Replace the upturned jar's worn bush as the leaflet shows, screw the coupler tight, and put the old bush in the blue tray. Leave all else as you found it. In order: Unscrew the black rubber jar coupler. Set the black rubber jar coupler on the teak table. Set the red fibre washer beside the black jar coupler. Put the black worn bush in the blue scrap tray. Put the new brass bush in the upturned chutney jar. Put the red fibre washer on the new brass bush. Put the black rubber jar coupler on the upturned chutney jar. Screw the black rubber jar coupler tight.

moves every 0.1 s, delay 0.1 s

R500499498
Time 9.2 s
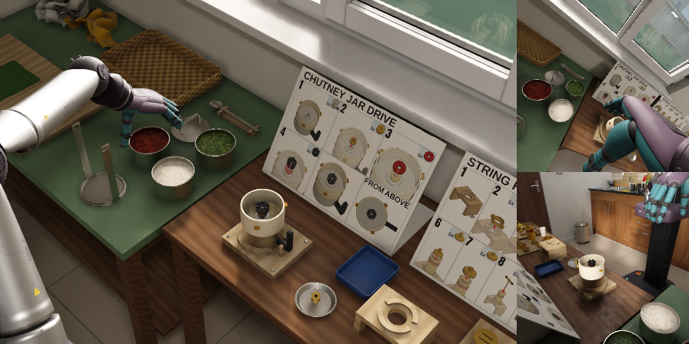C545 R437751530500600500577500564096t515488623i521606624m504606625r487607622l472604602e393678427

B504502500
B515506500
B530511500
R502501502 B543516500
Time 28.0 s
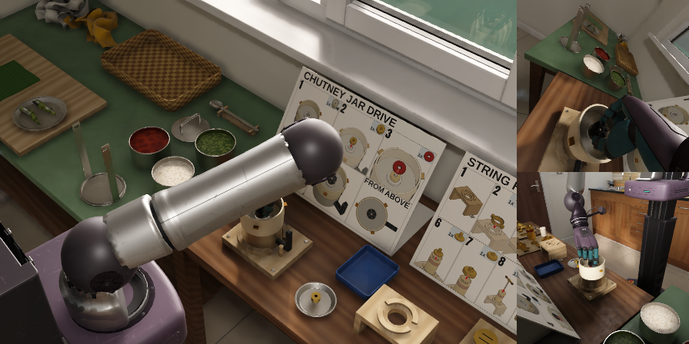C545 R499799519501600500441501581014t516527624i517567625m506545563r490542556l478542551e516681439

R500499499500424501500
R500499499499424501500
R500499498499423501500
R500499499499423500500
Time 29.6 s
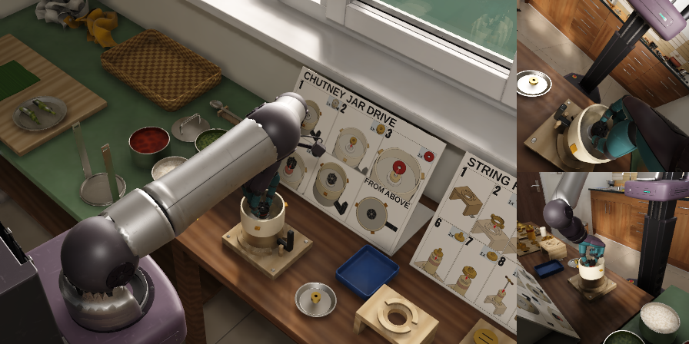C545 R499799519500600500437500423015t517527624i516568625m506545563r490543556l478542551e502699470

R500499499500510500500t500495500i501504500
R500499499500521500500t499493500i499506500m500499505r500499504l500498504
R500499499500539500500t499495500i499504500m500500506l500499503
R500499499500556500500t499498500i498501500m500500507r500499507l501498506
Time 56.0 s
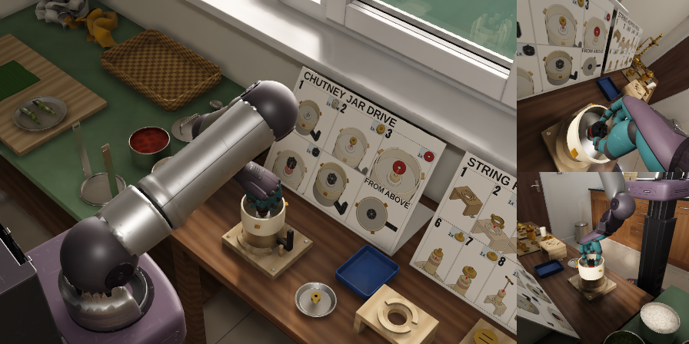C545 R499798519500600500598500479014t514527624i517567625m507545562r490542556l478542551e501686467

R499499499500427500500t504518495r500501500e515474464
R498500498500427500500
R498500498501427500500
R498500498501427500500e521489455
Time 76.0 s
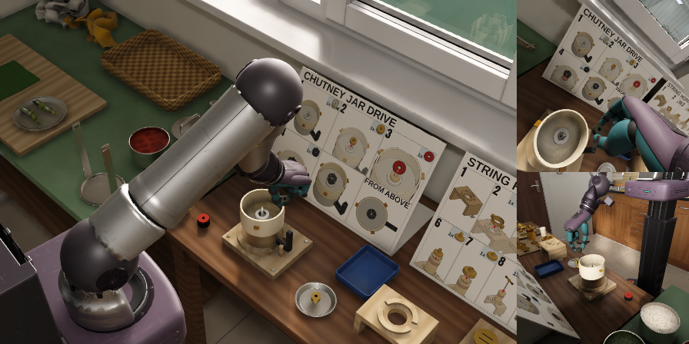C545 R515786512500600500577500563008t515531624i516563625m506544565r490542557l478541552e500660447

R573498467500510500500e512501476
R573499467500510500500e512504479
R573501467500510500500e511507484
R569511469501511500500e514515491
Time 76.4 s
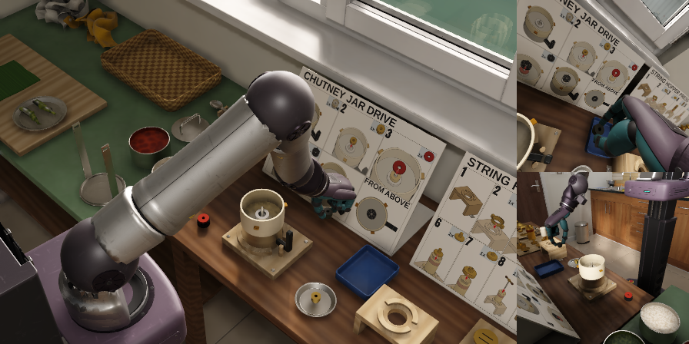C545 R538786502500600500584501554008t515531624i516563625m506544565r490542557l478541552e504659439

R562525472501513499500e519528496
R548543478500514499500e526543500
R530559486500514499500t501508498i501493498
R515562492500513500500t501509498i501491498m500500499r500500499
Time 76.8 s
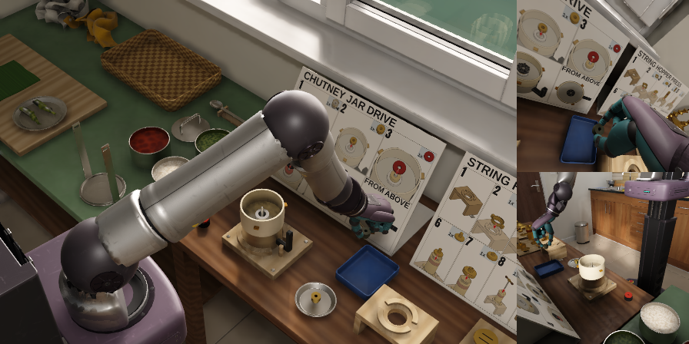C545 R557795494500600500590500543008t515531624i516563625m506544565r490542557l478541552e509666437

R505556496500511499500t501511497i501490497
R501540498500508499500t501512497i501489497r500501499l500501499
R499523499t501513496i502487496m500501499r500501499
Rt501511497i502489497
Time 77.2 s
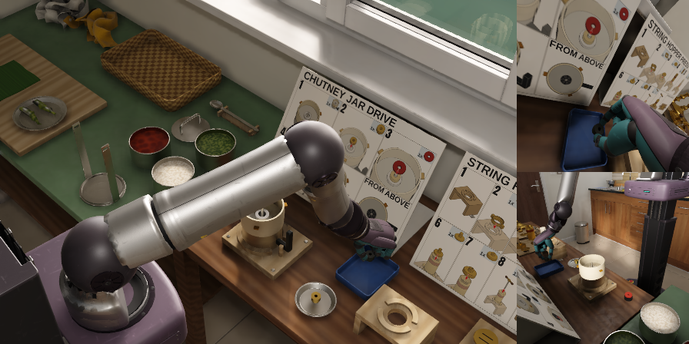C545 R559811492500600500595500532007t515532624i515562625m506544564r490543557l478542551e516682439

Rt501506498i501493498
Rt501505499i501494499
Rm500499501r500500501l501499501
Rt500506499
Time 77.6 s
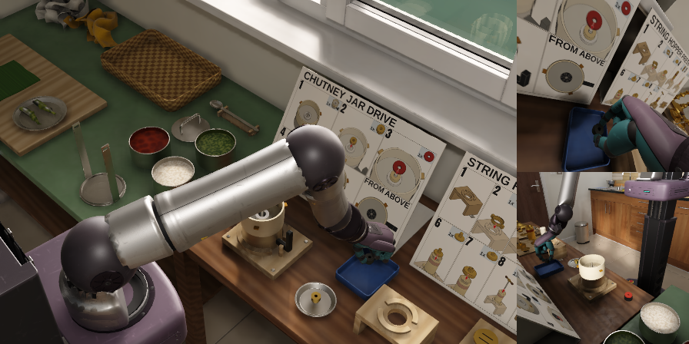C545 R559813492500600500595500531008t515531624i515563626m506545563r490543556l478542551e517685439

Ri501494498m500499502r500499501
hold
hold
hold
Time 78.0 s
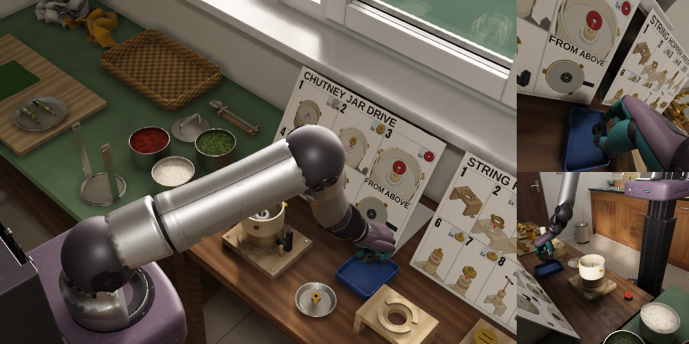C545 R559813492500600500595500531008t515531624i516563625m506544565r490542558l479541552e517685439

hold
R498499500
hold
hold
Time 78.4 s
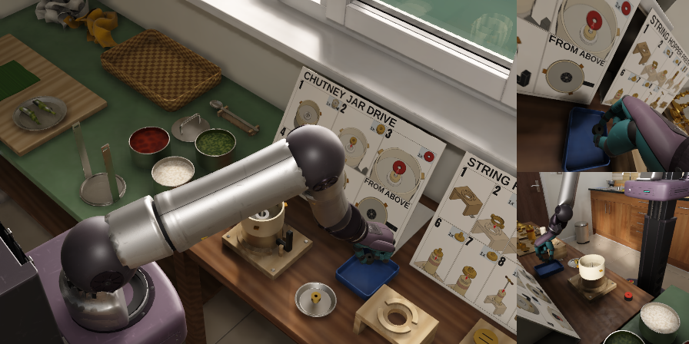C545 R559813492500600500595500531008t515531624i516563625m506544565r490542558l479541552e517685439

hold
hold
R500506499
R500513499
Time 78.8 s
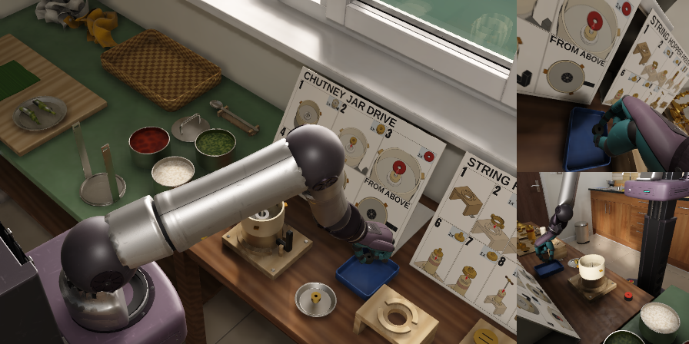C545 R559813493500600500595500531008t515531624i516563625m506544565r490542558l479541552e517685440

R500520499
R499524499
R499524499e506525499
R499523499
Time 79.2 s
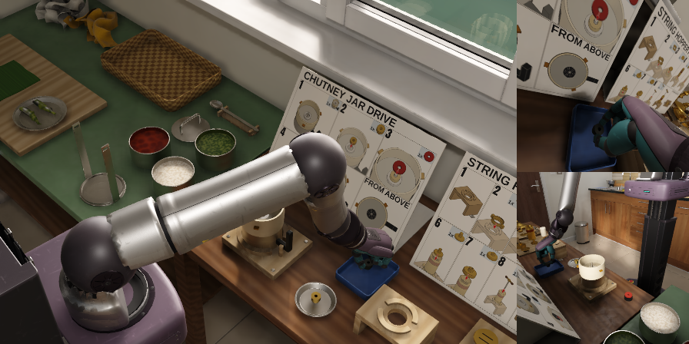C545 R559819492500600500595500531008t515531624i516563625m506544565r490542558l479541552e518690440

R499516499
hold
hold
hold
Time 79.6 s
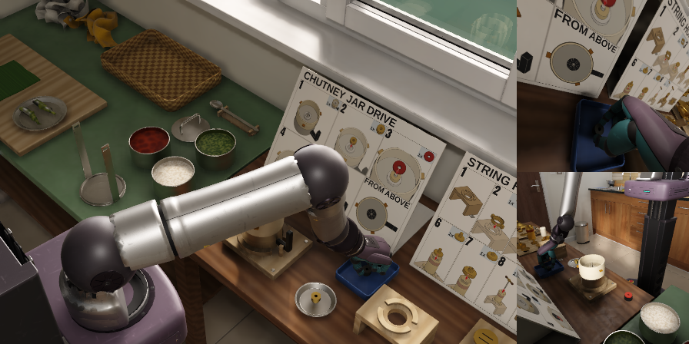C545 R559824492500600500595500531008t515531624i516563625m506544565r490542558l479541552e519696440

Rt501505499i501496499
Rt500502500i500499500
Rt500499500i500501500
Rt500497500i500503500
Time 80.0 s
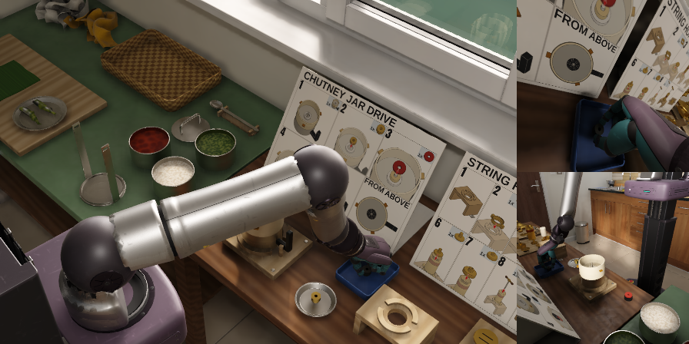C545 R559824492500600500595500531009t515530625i516564626m506544565r490542558l479541552e519696440

Rt500495500i500505500
Rt500491500i499509500m500500502r500498503l500499503
Rt500493500i499506500m500501504r500497504
Rm500500506r500499506
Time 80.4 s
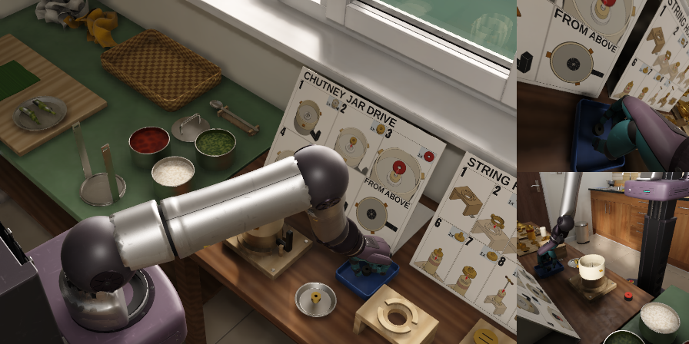C545 R559824492500600500595500531019t515523625i515571626m506544566r490541559l478540554e519696440

Rm500500506l500500502
Rm500499504r500501503
Rm500500502r500500502l500500502
R500499500m500500502r500500502
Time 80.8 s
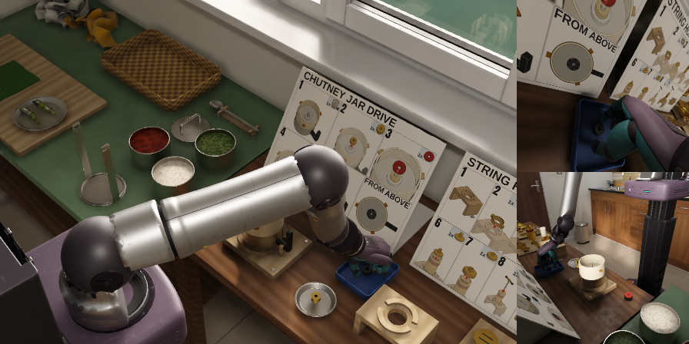C545 R559824492500600500595500531022t515521624i515572626m506544573r490540564l478540556e519696440

R500497500l500500502
R500492500
R499486499
R498477498
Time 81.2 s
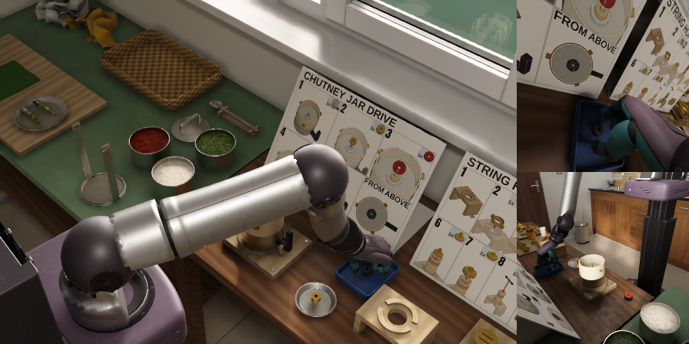C545 R559823493500600500595500531022t515521624i515572626m506544574r490540566l478540558e519695440

R495471497
R483470490500499500500l501499501
R468475482e498472481
R454485474e501480476
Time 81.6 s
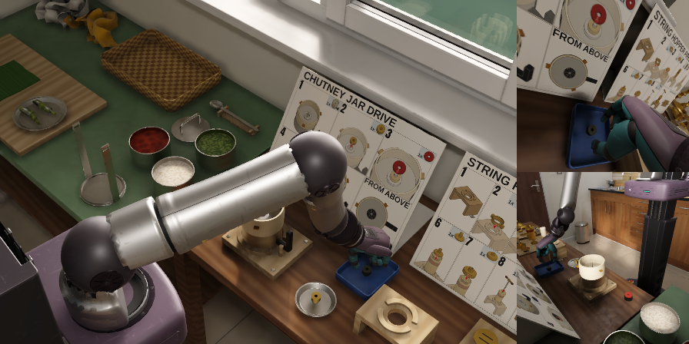C545 R556815491500600500595500532022t515521624i515572626m506544574r490540566l478539559e518688439

R447494470500499500500e504490474
R444501469500498500500e505497476
R444504469e506502479
R452504473
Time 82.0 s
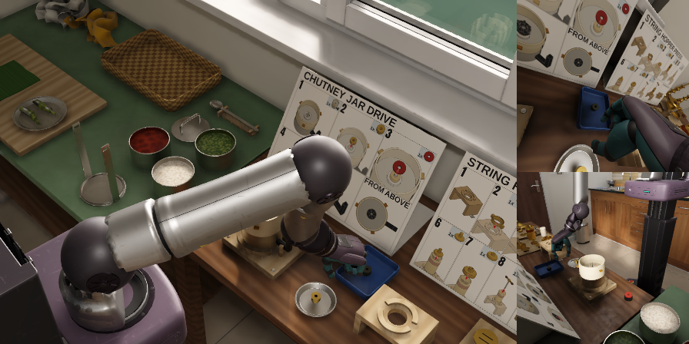C545 R541813482501600500594500533022t515521624i515572626m506544574r490540566l479539559e518683431

R462503479
R476502487
hold
hold
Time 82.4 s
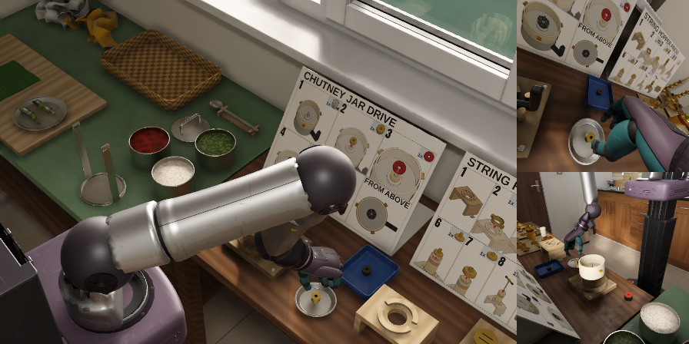C545 R529814476501600500594499534022t515521624i515572626m506544574r490540566l479539559e520684427

hold
R499499499
hold
hold
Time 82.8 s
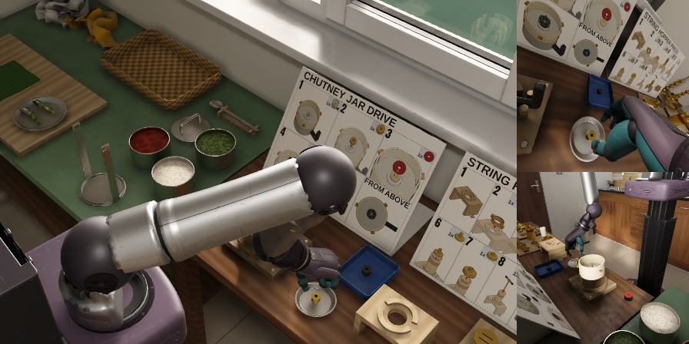C545 R528814476500600500594500533022t515521624i515572626m506544574r490540566l479539559e520684427

R499506497
R499512495
R499518495
R499520497
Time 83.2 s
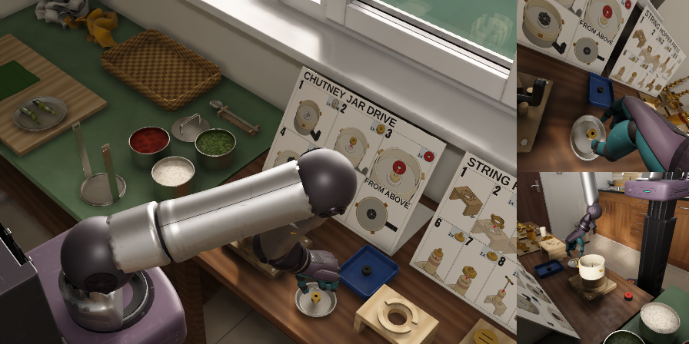C545 R528816475500600500594500533022t515521624i515572626m506544574r490540566l479539559e520685427

R499521498
R499520499e505523498
R500514499e504516497
Re502510498
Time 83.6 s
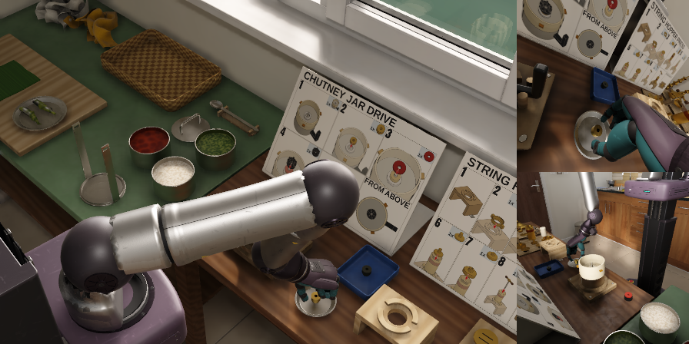C545 R528823474500600500594500534022t515521624i515572626m506544574r490540566l479539559e522692427

hold
R499501500
hold
hold
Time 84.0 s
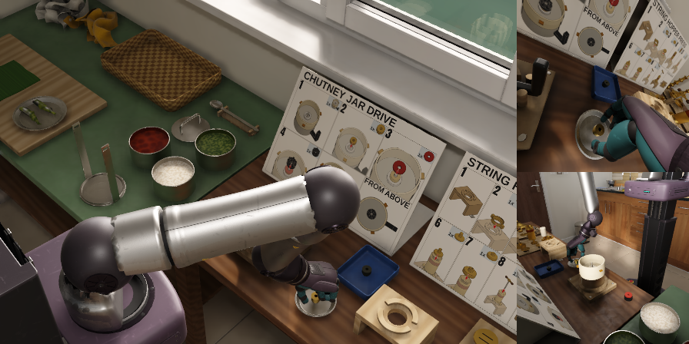C545 R528824474500600500594500533022t515521624i515572626m506544574r490540566l479539559e522694427

hold
Rt500506500i500494500
R499499499
Ri500494500
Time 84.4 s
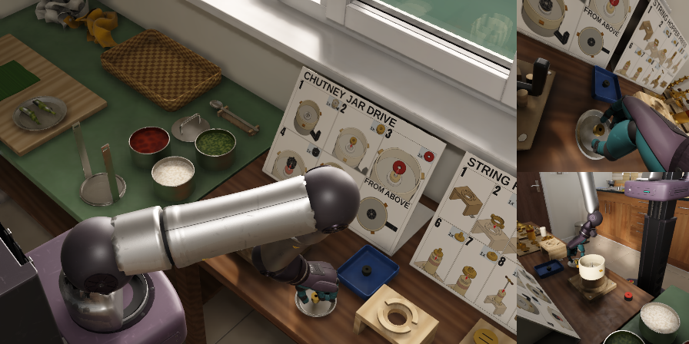C545 R528824475500600500594500533018t515524625i515570626m506544574r490540566l479539559e522694427

Rt500505500i500494500
Rt500505500i500494500
Rt500505500i500494500
Rt500505500
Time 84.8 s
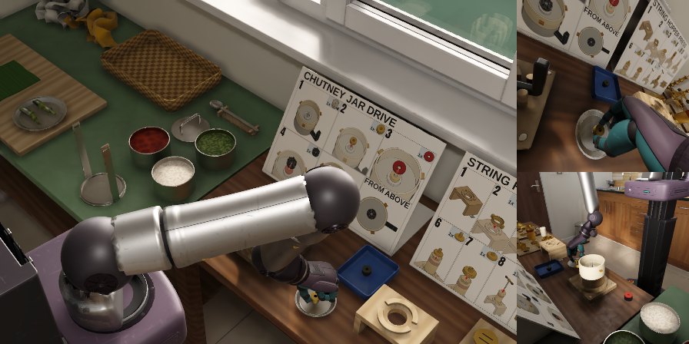C545 R528824474500600500594500533009t515530625i515563626m506544574r490540566l479539559e522694427

Rt501504498i501494498m500500499r500500499
Rt501510497i502489496m500500497r500500497l500500498
Rt502514495i503485494
R500498500i502487495m500500497r500500497l501500497
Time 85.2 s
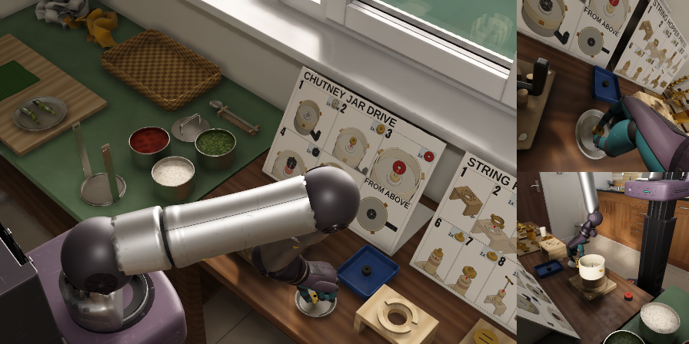C545 R528824474500600500594500533008t515530624i516561625m507544573r490540564l479539558e522694427

R500492499t502515496i502487496m500500497r500500497
R500484499500499500500t501515496m500500497r500500497l501501498
R499473499500498500500m500500497r500500497l500501498
R499461500500496500500
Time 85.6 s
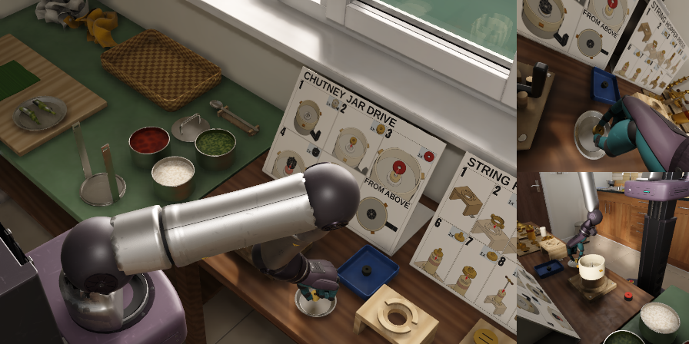C545 R528822474500600500594500534007t515531624i516561626m507544569r490540561l479540555e522693426

R499446500500494500500t502513496i502485495m500500497r500501497l500500498
R499434501500492500500e477433487
R495428506500490500500m500500497r500501498l500501498
R489429514500489501500
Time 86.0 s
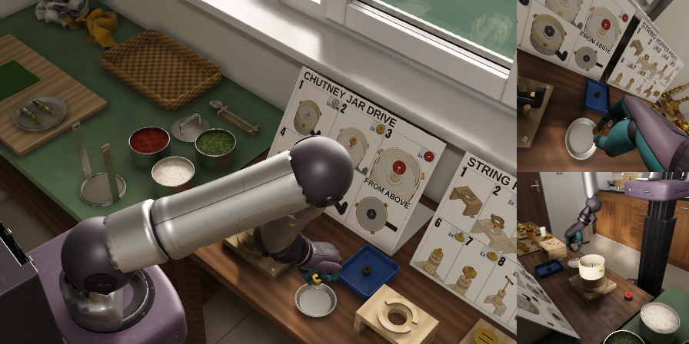C545 R528805475501600500592500540007t515531624i516561625m507544566r490541558l479540553e518677424

R478442529500488501500t501514496m500500497r500501498l500501498
R468459545500487501500
R461477556500487500500e479483537
R457489562500487500500t502514496m500501500r499502499e485497543
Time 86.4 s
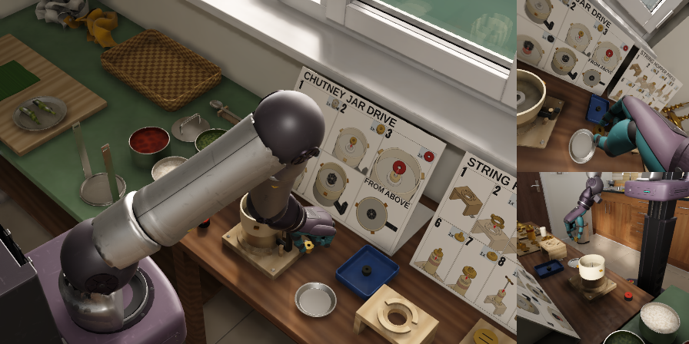C545 R522788484500600500586500552007t515531624i516561625m507544563r490542556l478541551e507658426

R456495564500488500500e487504546
R455499564500488500500e486508548
R456502563500489500500e486511548
R459507558501490500500
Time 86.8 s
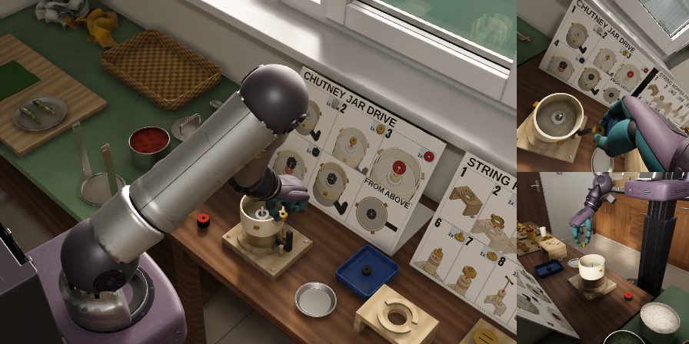C545 R508786504500600499578500563007t515531624i516561625m507545563r490543555l478541551e502658440

R470515542501492500500
R481521525
R492518510
hold
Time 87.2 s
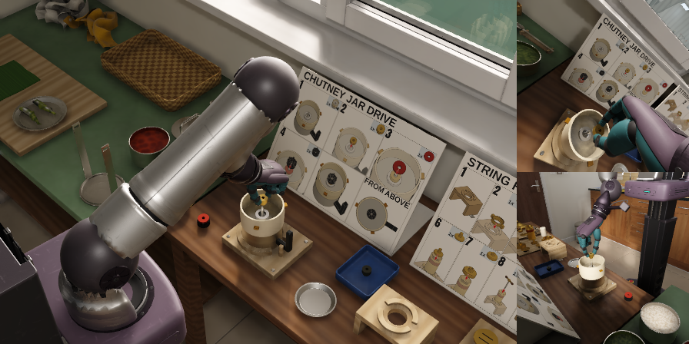C545 R499791518500600500573500569007t515531624i516561625m507545563r490543556l478541551e500663453

hold
hold
hold
hold
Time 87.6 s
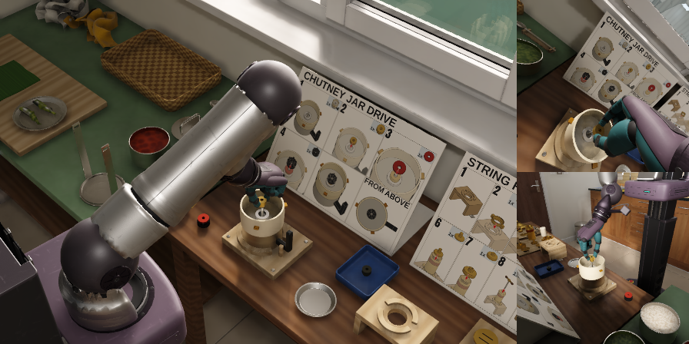C545 R499793518500600500572500569007t515531624i516561625m507545563r490543556l478541551e500666454

hold
hold
hold
R500499498
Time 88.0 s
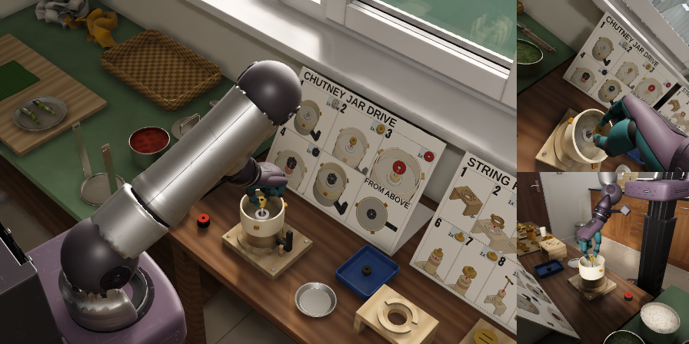C545 R499793518500600500572500569007t515531624i516561625m507545563r490543556l478541551e500666454

hold
hold
R501502499
R501506499
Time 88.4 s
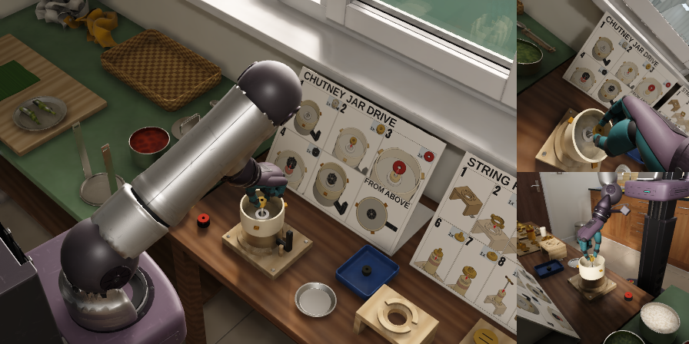C545 R499793518500600500572500569007t515531624i516561625m507545563r490543556l478541551e501666454

R501509499
R501511499
R500511499
R500512499
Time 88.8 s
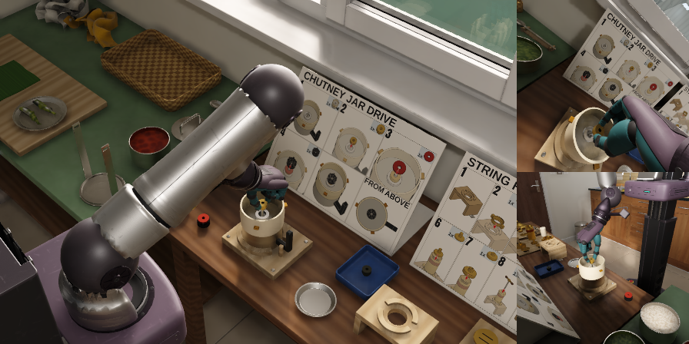C545 R499796518500600500572500569007t515531624i516561625m507545563r490543556l478541551e501668455

R500512499
R500512499
R500512499
R500511499
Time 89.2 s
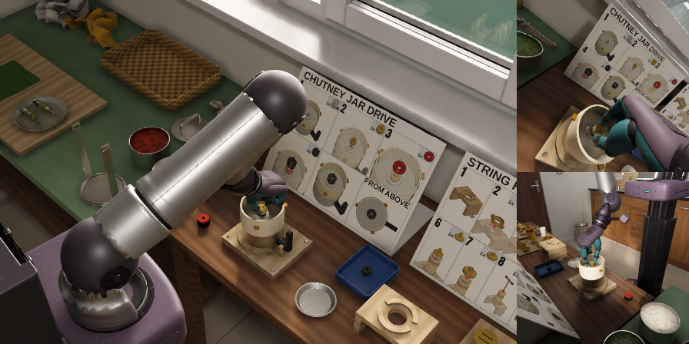C545 R499800518500600500572500569007t516531624i516561625m507545563r490543556l478541551e503672456

R500508498
hold
hold
hold
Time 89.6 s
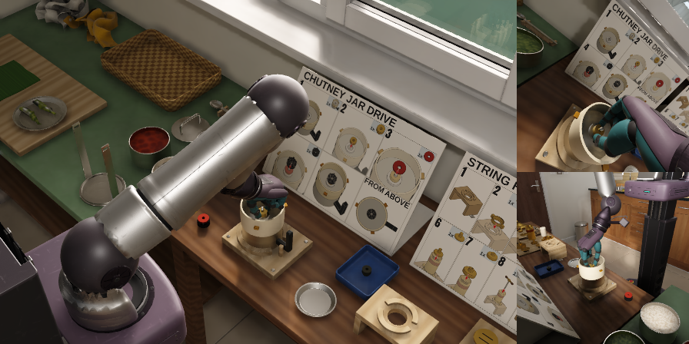C545 R499802518500600500572500569007t516531624i516561625m507545563r490543556l478541551e504675457

R500500499t501511497i502489497
Rt500504499i500496499
Rt500499500i500501500
Rt500497500i499503500
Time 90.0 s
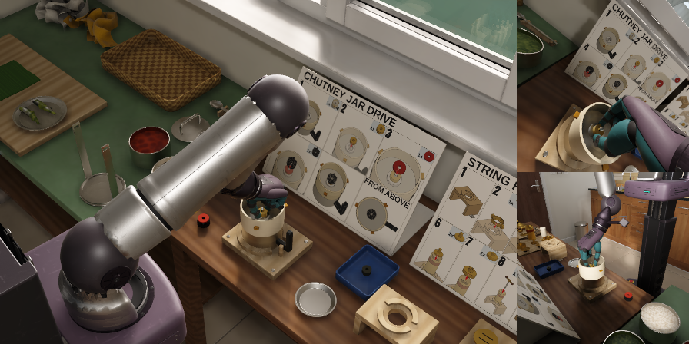C545 R499802518500600500572500569008t516530624i515561626m507545563r490543556l478541551e504675457

Rt500495500i500505500
Rt500492500i500510500m500498503r500498504l500500503
Rt500495500i500507500m500499503l500499503
Rm500498508r500498507l501498506
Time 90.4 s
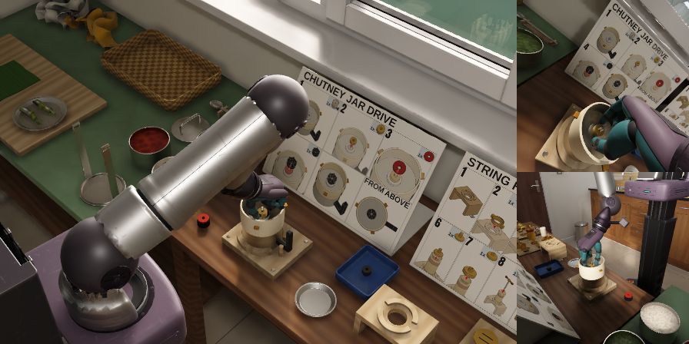C545 R499802518500600500572500569019t515523624i515569626m507544565r490542558l478541552e504675457

Rm499499507r500500504l500499503
Rm499500506r500500502l500500502
Rm500501503r500500502l500500502
hold
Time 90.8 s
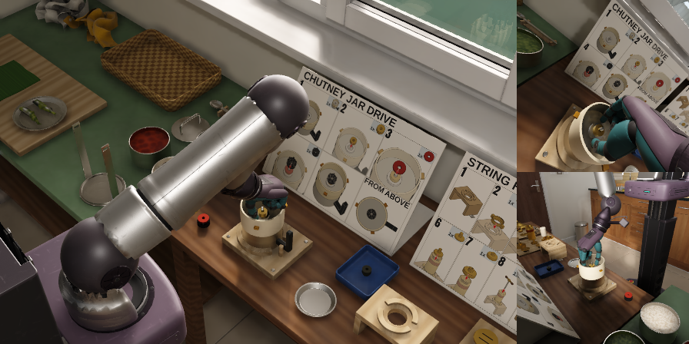C545 R499802518500600500572500569020t515522624i515571626m506543572r490541562l478540556e504675457

R500497499m500500502r500500502
R500491499r500500502l501500501
R500484499l501500501e497487494
R499474499r500499501e494479491
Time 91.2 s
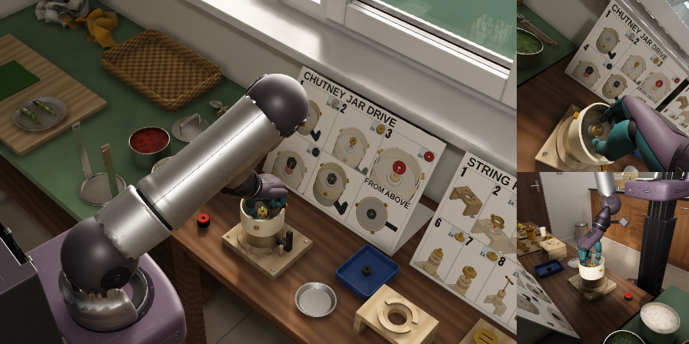C545 R499801518500600500572500569020t515522624i515571626m506543574r490541565l478540559e504674457

R498466499
R489461503500499500500
R476462507500497500500
R457473515500494500500
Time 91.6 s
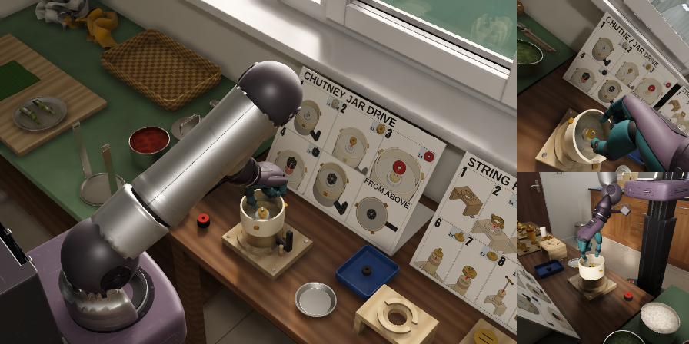C545 R498791519500600500572500569020t515522624i515571626m506543574r490540566l479540559e501666454

R441485522500492500500
R431496526500491500500e476504532
R428504527500490500500e477513537
R434520524500490500500e483527540
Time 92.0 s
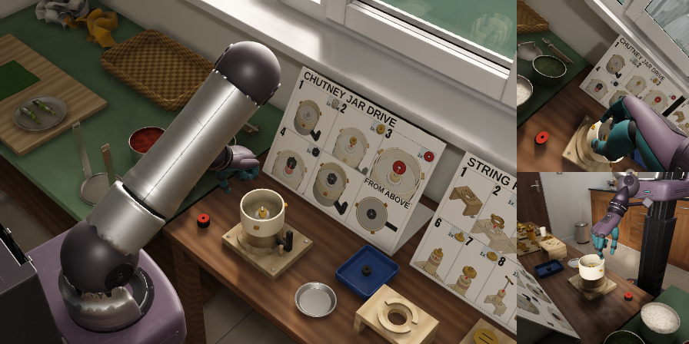C545 R481786526500600500566500575020t515522624i515571626m506543574r490540566l479540559e493661460

R445538520500489500500e488541542
R462557513500490500500e497556539
R479566507500491500500e503563532
R491562501500494500500
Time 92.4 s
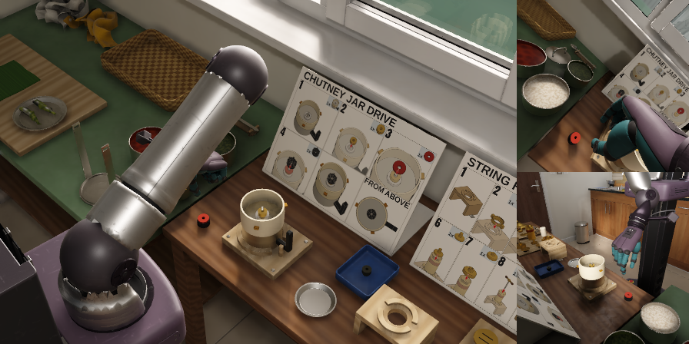C545 R464798533500600500557500582020t515522624i515571626m506543574r490540566l479540559e488672473

R497550499500495500500
R499531498
R499516498
hold
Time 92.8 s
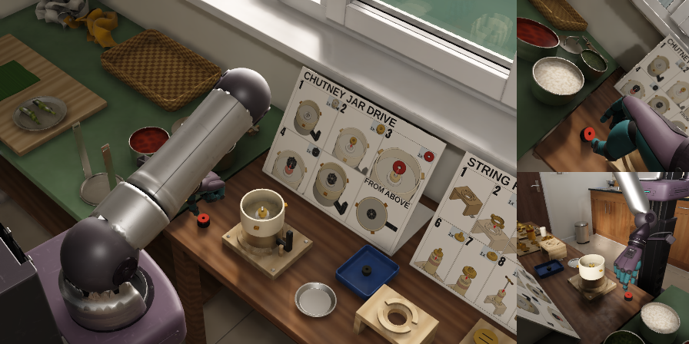C545 R463814533500600499553500585020t515522624i515571626m506543574r490540566l479540559e489688479

hold
hold
hold
hold
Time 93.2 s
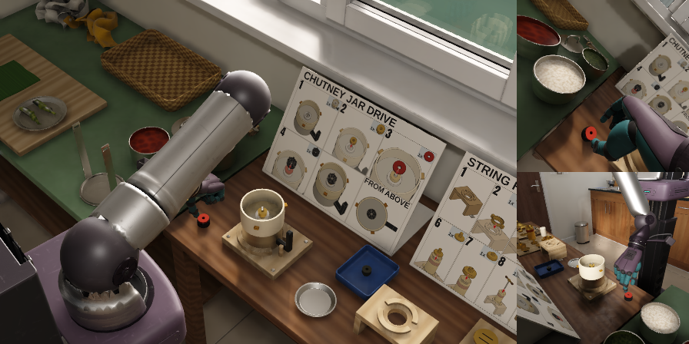C545 R463815533500600499553500585020t515522624i515571626m506543574r490540566l479540559e490689479

R500505499t500498500i500501500
R500512500
R500518500
R500520500
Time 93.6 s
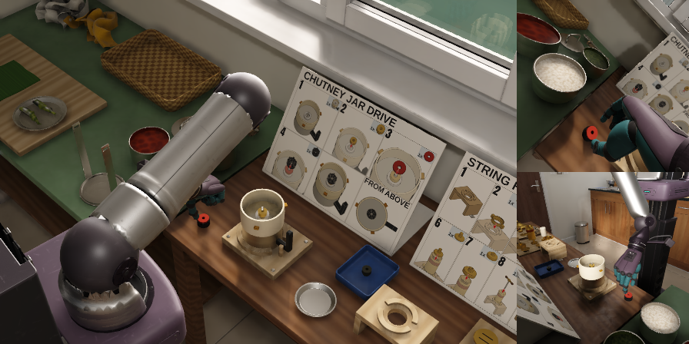C545 R463817533500600499553500585022t515521624i515572626m506543575r490540566l479540559e490691480

R500520498
R500518498
R500513498
hold
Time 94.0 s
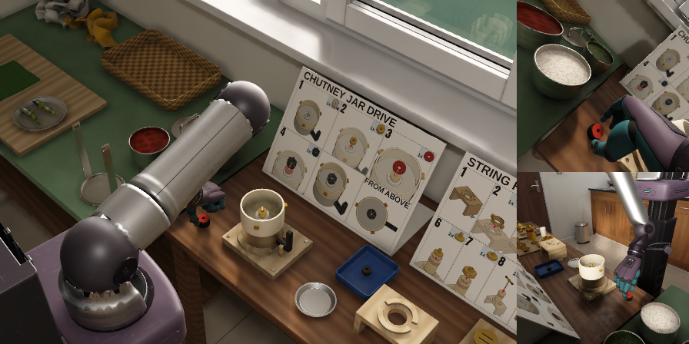C545 R463823533500600499553500585022t515521624i515572626m506543575r490540566l479540559e489696481

hold
hold
hold
hold
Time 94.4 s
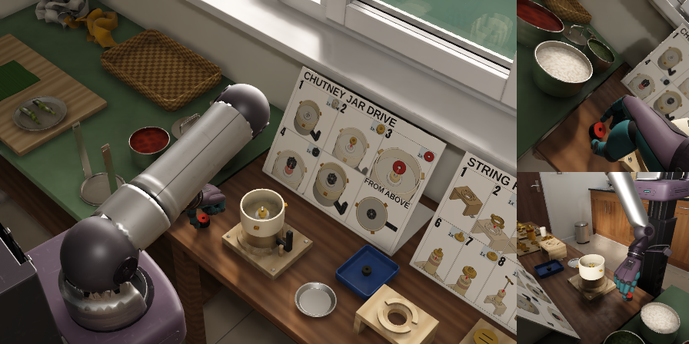C545 R463824533500600499553500585022t515521624i515572626m506543575r490540566l479540559e489698481

hold
Rt500505500i500494500
hold
Rt500505500i500494500
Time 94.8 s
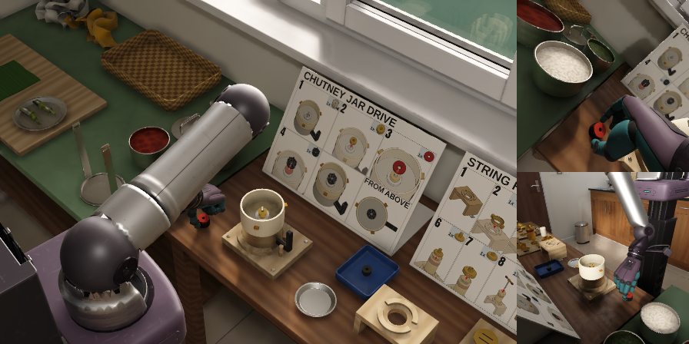C545 R463825533500600499553500585019t515523624i515570626m506543575r490540566l479540559e489698481

Rt500504500i500494500
Rt500504500i500494500
Rt500501500i500497499
Rt500505499i501493498m500500498r500500499
